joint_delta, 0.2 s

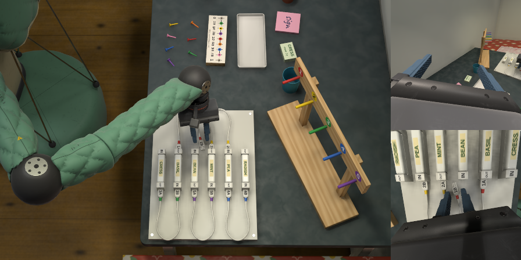R joints 98 52 -111 110 -107 88 -50, 758 -331 45, 12 -34 -93, -94 -34 0, 25. L joints 37 41 -18 122 -129 47 -10, 812 212 326, 81 -58 -8, -57 -74 -35, 110. Torso joints 546. Camera 920 -1088 1702, -10 42 -90, 98 17 -3

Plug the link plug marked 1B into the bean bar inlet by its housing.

R497501499500495495491497
